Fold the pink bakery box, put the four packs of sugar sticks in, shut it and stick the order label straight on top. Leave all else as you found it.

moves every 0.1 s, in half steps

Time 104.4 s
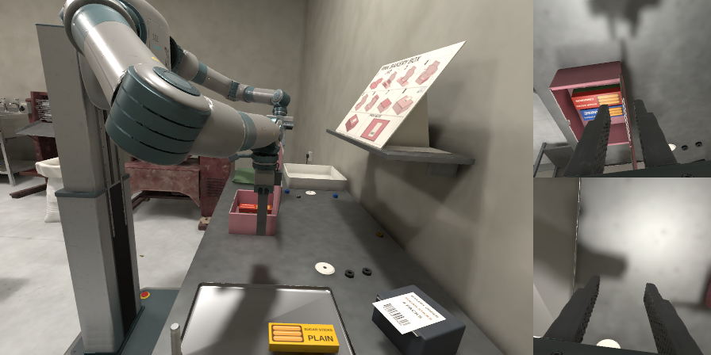C516 R502584406500600500499500600056e464505330 L515556532498591458600502500030e451487616

R546498375
R548498377e461454453
R548498375e467456461
R548498375498498498500
R548498377
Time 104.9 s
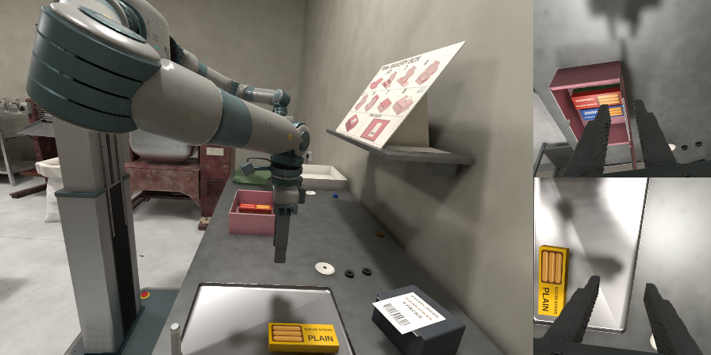C516 R513584377500600500499500600056e454494319 L515556532498591458600502500030e451487616

R548500377
R545514383
R541538391
R531562415
R520580447
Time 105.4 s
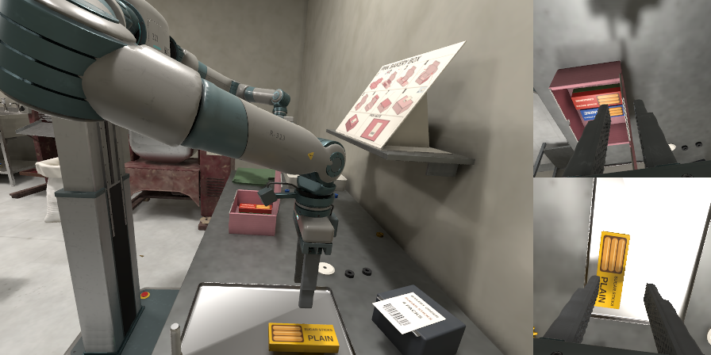C516 R523590351500600500499500600056e451493317 L515556532498591458600502500030e451487616

R509570476
R500542494
hold
hold
R498498502500500500500
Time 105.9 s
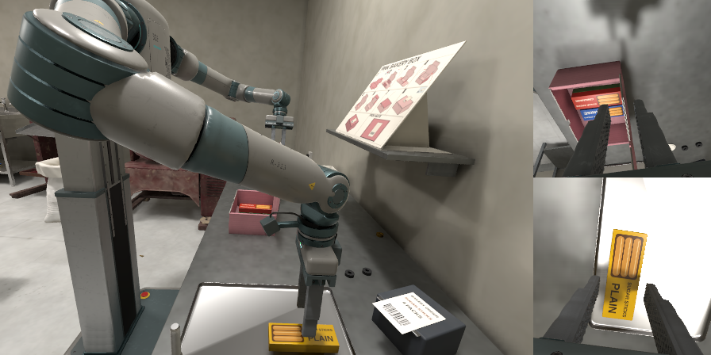C516 R524600348501600499499501600056e452497319 L515556532498591458600502500030e451487616

hold
hold
hold
hold
hold
R498498504
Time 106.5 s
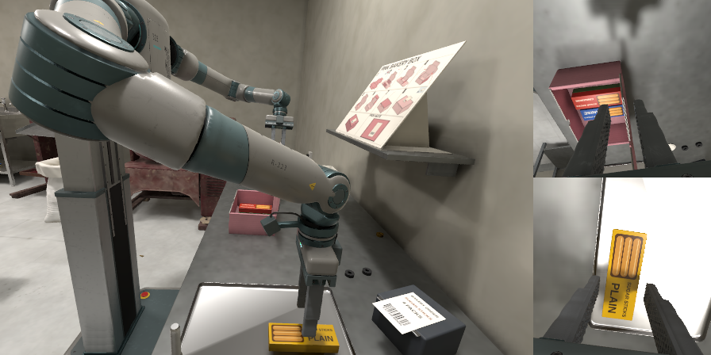C516 R524600348500600500499500600056e452497319 L515556532498591458600502500030e451487616

hold
hold
hold
R496524500
R496550500502498500500e514522516
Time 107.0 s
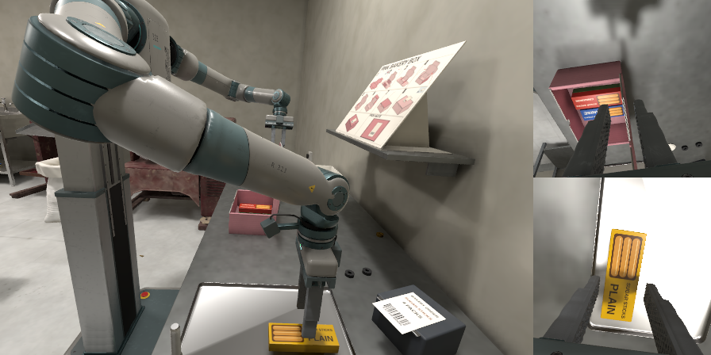C516 R524601349500600500499500600056e452498319 L515556532498591458600502500030e451487616

R496564500
R500556500
R498534500
hold
hold
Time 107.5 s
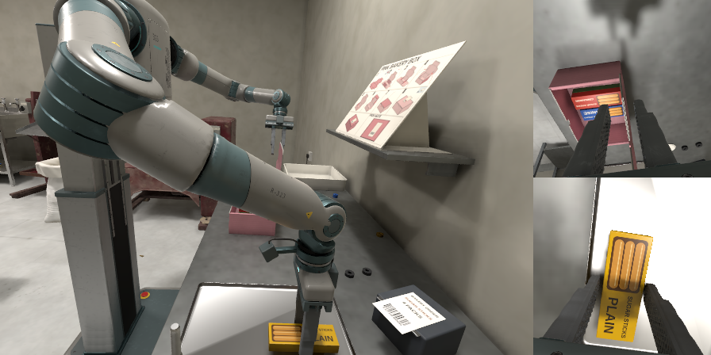C516 R524612348500600501498499600056e454502322 L515556532498591458600502500030e451487616

hold
hold
R500498502500500500495
hold
R498498502500500500495
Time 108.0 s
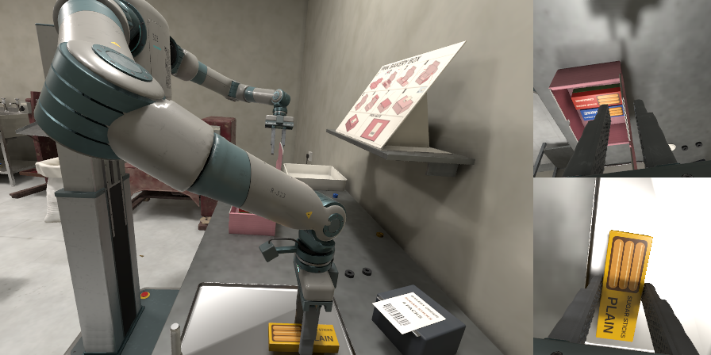C516 R524612349500600501498499600047e454502322 L515556532498591458600502500030e451487616

R498498500
R498498500500500500495
hold
R498492500
R498460500
R498420502
R494390514
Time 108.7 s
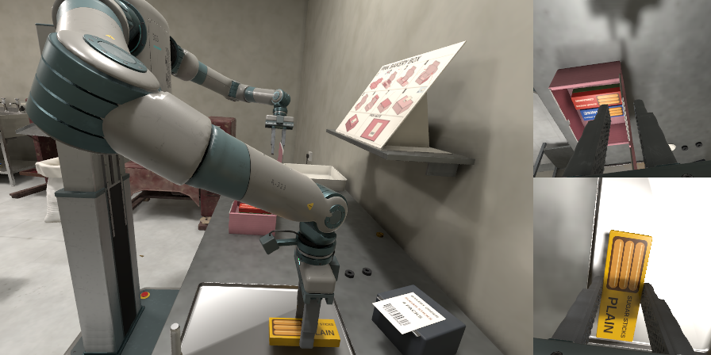C516 R524608348500600500498500600047e453499320 L515556532498591458600502500030e451487616

R485380530
R472396559
R463420587e506474494
R455452609
R452476619500502502500
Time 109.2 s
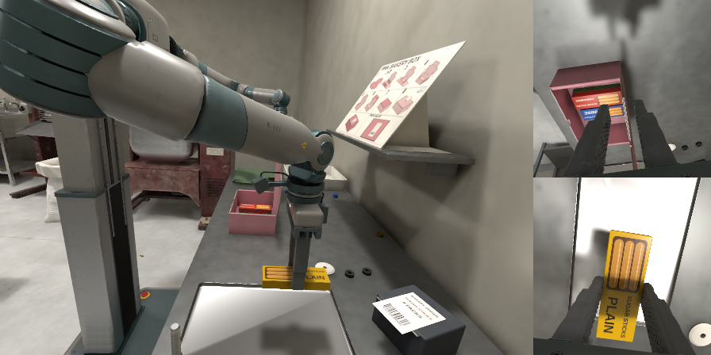C516 R518585363501600500498500600047e451491316 L514556532498591458600502500030e451487616

R448492625
R448498625
R448498625
R448500625
R448498625e548540551
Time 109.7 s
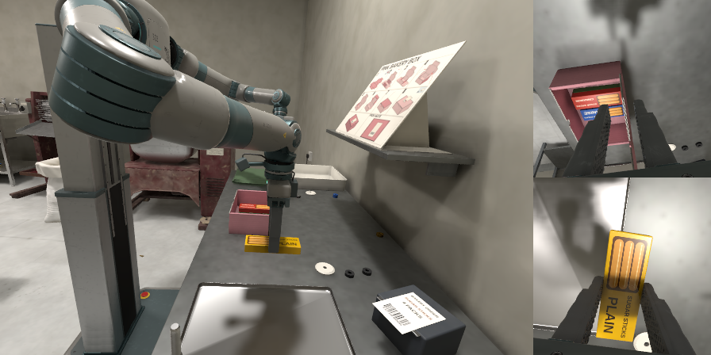C516 R507584391500600500499500600047e458499323 L515556532498591458600502500030e451487616

R450498625
R452498625
R454500627
R462500627
R468502629502502500500
